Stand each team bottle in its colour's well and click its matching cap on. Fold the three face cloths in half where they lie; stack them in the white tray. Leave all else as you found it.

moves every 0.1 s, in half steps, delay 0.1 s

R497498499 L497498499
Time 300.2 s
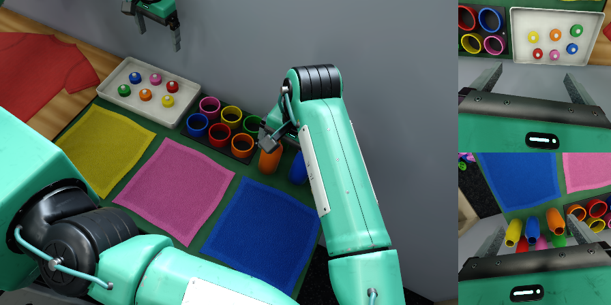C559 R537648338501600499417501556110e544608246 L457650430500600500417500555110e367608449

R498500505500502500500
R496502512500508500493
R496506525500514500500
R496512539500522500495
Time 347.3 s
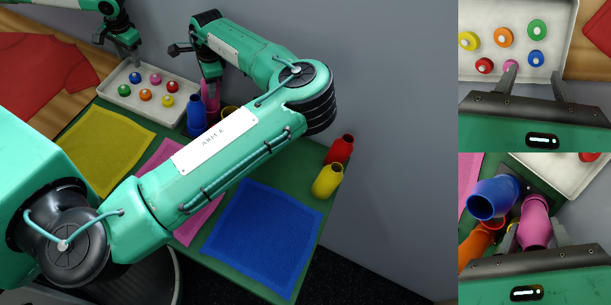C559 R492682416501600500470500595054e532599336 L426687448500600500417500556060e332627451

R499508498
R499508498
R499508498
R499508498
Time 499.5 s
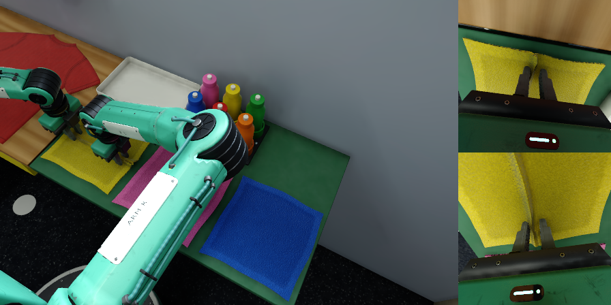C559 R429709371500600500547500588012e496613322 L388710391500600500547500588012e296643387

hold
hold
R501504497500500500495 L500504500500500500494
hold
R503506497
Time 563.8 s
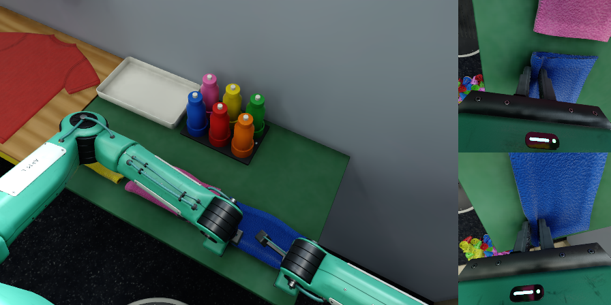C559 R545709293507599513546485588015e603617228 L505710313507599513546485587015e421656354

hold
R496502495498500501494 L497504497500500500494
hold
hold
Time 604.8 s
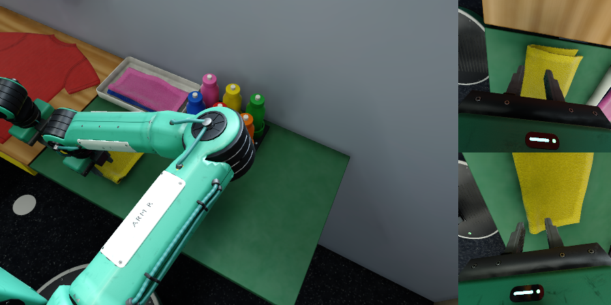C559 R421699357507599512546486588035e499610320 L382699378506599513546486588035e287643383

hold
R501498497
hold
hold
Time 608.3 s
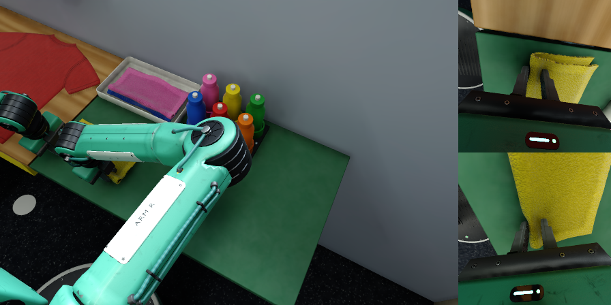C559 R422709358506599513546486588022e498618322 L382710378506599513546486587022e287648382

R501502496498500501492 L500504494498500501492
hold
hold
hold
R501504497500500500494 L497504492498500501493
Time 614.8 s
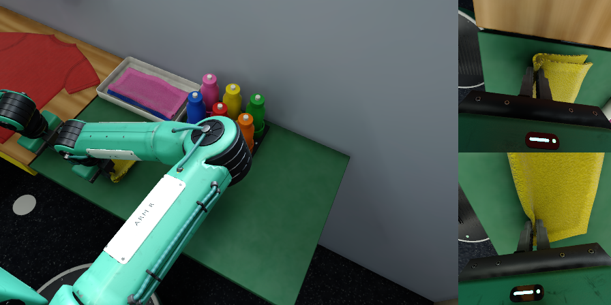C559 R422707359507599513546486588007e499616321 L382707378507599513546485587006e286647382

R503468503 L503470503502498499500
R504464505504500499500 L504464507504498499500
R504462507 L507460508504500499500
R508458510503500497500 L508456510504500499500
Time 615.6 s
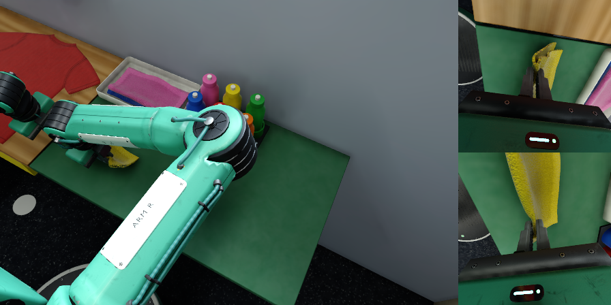C559 R425690364509598518546480587007e501605318 L385690383510598518545480587006e288640385

R516448528505500496500 L518446528506500498500
R519446530506500498500e502466489 L519446530508500497500
R519446530508500497500 L519446530508500497500
R522448533507500496500 L522448533507500496500e518476511
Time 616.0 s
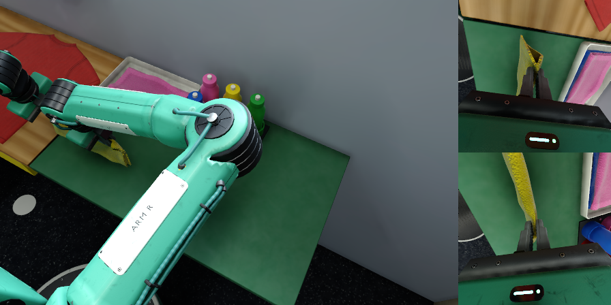C559 R429678371511597522545475586007e501597316 L389679390511597522545475586006e291636387

R524454538505500496500 L526454538507500496500
R526464544506500498500 L528464543506500498500
R529476547508500497500 L529474549506500498500
R532484550508500497500 L532482550507500496500
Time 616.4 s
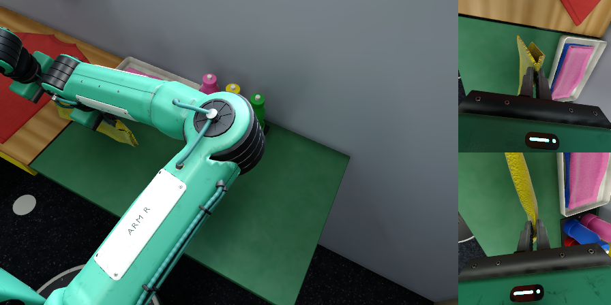C559 R435669382514595527544470584007e501594315 L395669401514595527545470584006e296632389

R533490552505500496500 L533490552507500496500
R531496555505500496500 L531494555508500497500
R531500553508500497500 L533498552506500498500
R533500552508500497500 L533500552505498496500
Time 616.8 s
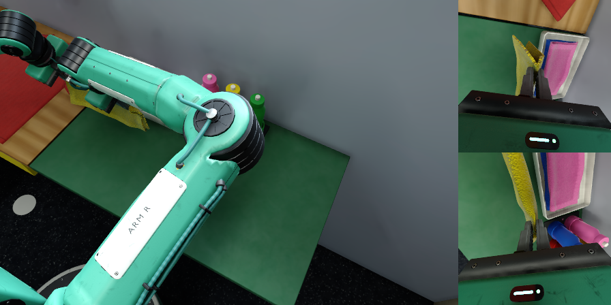C559 R442668394516594531544465583007e501596316 L402668413516594531544465583006e302633392

R533498552508500497500 L533498552507500496500
R531498553508500497500 L531498553508500497500
R529500555508500497500 L533498552507500496500e530496509
R531500553507500496500 L533498552507500496500
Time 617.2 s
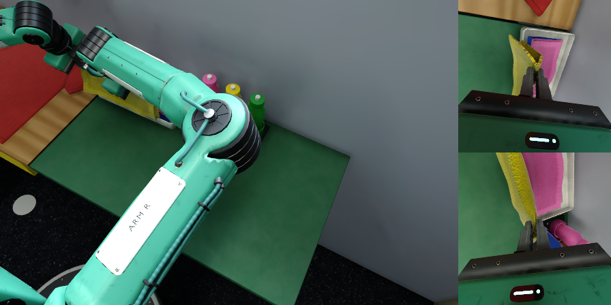C559 R448668405518592534543461581007e499599318 L408669424518592534543462582006e308633393

R533498552507500496500 L531496555508500497500
R531498553506500498500e484514514 L532498550508500497500
R530498551506500498500e482512515 L531498548505500496500
R528498545508500497500 L529498547505500496500
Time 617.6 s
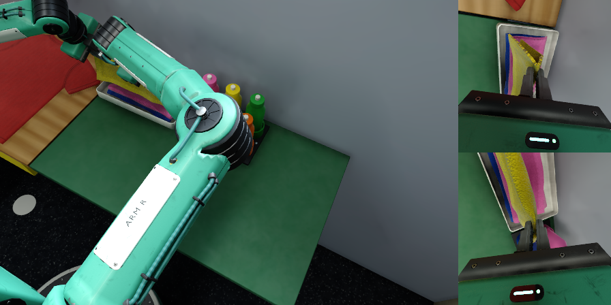C559 R456668419520590538542457580007e496601321 L416669438520590538542457580006e316633395

R525500542508500497500 L525498542506498498500
R523500537 L525498536506500498500
R522498533503500497500 L522498533506500498500
R519496530505500496500 L518498528
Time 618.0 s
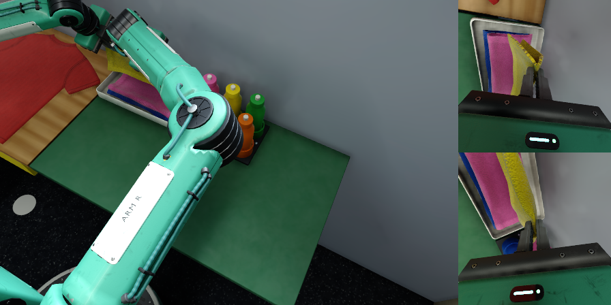C559 R461669427522589541542454578007e492604324 L421669447521589541541454578006e322633396

R515498525 L515496525503500497500
R513498519504500499500 L513496521503500497500
R511498515 L511498515
R508498512 L508498510502500499500
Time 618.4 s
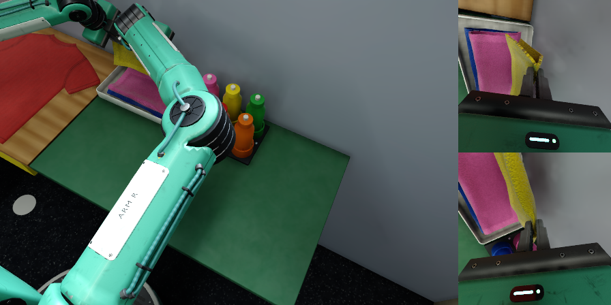C559 R464669433523587543541451577007e490606325 L424669452523587543540452578006e326633396

R504498507 L506496506
R503496501502500499500 L503496501502500499500
hold
L501498497
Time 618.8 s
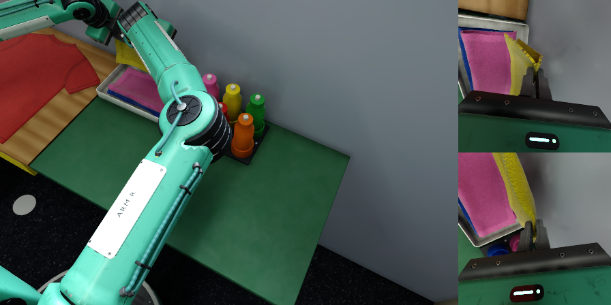C559 R465669435523587544541451577007e489607326 L425669454523587544540451577006e326633396

L501498497
hold
hold
hold
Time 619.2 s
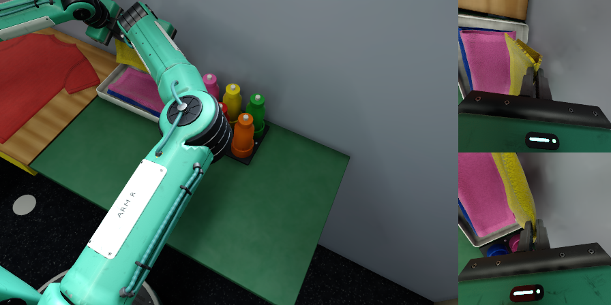C559 R465669435524587544541450577007e489607326 L425669454523587544540451577006e326633396

hold
hold
hold
hold
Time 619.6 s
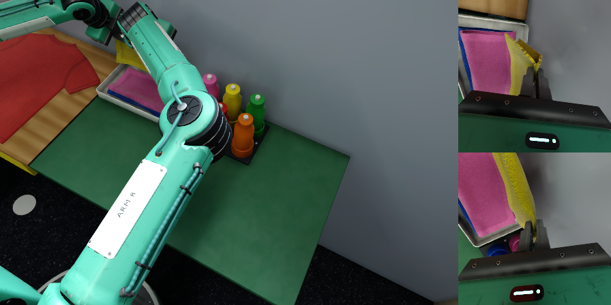C559 R465669435524587544541450577007e490606326 L425669454523587544540451577006e326633396

R501500497 L502500499
R502504499502500499500 L503502501502500499500
R502508499504500499500 L503506503504500499500
R502510499504500499500 L503508503506500498500
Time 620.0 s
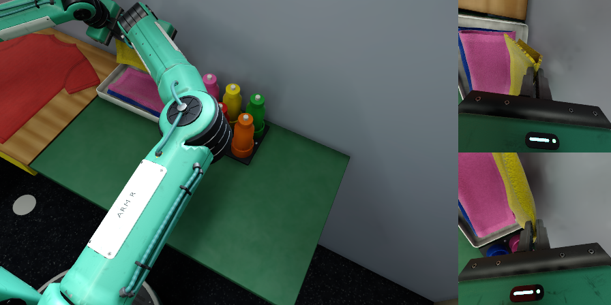C559 R465669435524586544540450576007e490607326 L426670455523586544540450577006e327634396

R503512501506500498500 L504510505506500498500
R503514503508498497500 L507512508507500496500
R503518503508500497500 L508516510507500496500
R503522503508500497500 L508520510509500497500
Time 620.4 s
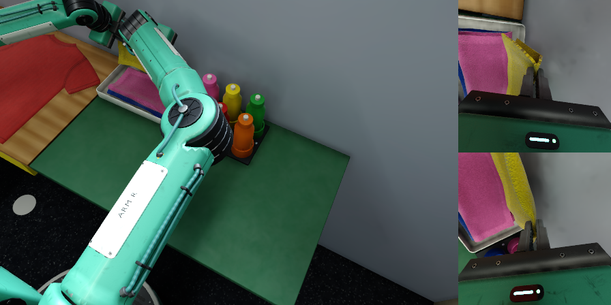C559 R466674436525583549539445574007e490609326 L427673457526583549539445574006e326636396

R501526502507500496500 L504526507508500497500
R501526496505500496500 L503528501505500496500
R495526487 L497526491e493508498
R493524479 L491526480e491508499
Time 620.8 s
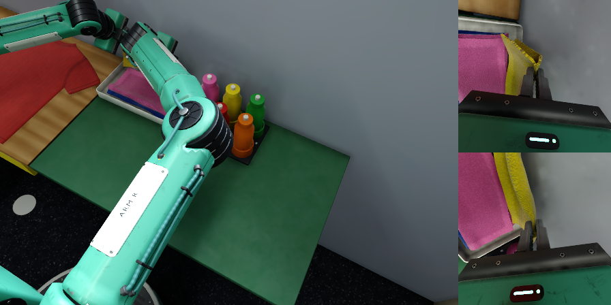C559 R466679436527581552538442572007e490612326 L427679458527581552538441572006e325639395

R489518474 L489518474
R487516473 L486518471
R489518474 L486516471
R489520474 L488518470
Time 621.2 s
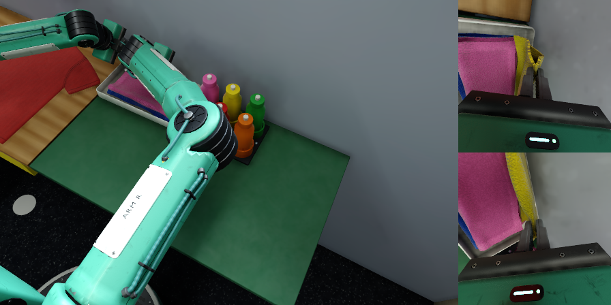C559 R463684432527581552537441572007e493612325 L424684453528581552538441572006e320642394

R491520474 L487520473
R489518474 L487518475
R489520474e502504499 L488520472
R490520476 L488522472
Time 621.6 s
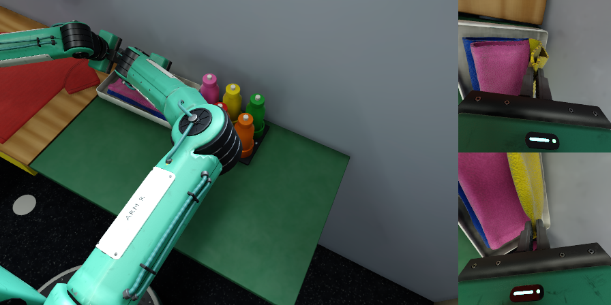C559 R461689427527581552537441572007e494613324 L422689447528581552538441572006e316644393

R490520476 L489520474
R489522474 L489520474
R490520476 L487520475
R490520476 L487520475
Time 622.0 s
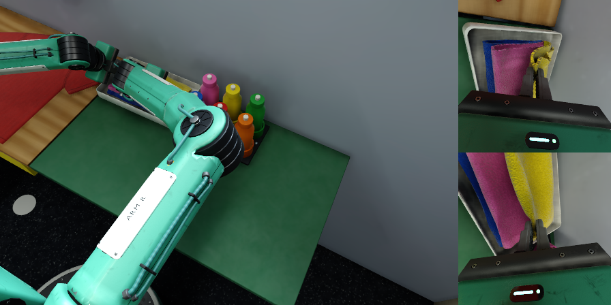C559 R458694422527581552537441572007e495614323 L419694442528581552538441572006e312647392

R490518478 L490520476
R492518477 L492518477
R494514481 L492514482
R495510485 L492510484
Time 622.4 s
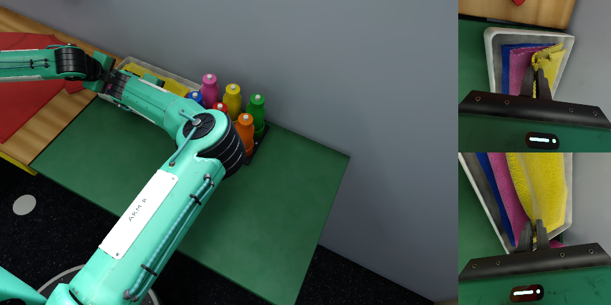C559 R456699417527581552537441572007e496616323 L416699437528581552538441572006e310649391

R495508487 L493510486
R496508489 L495508487
R497506491 L499504490
R497502492 L497502492
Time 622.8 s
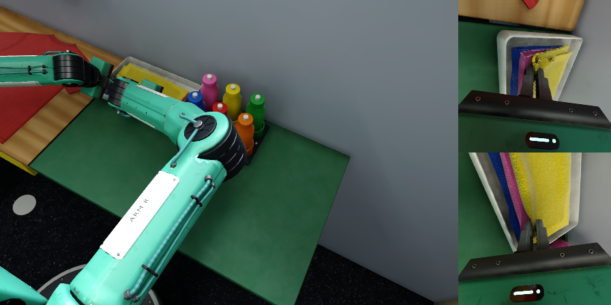C559 R455701415527581552537441572007e496617323 L415701435528581552538441572006e308650390

hold
hold
hold
R501498497501500502517 L501498497500500500519
hold
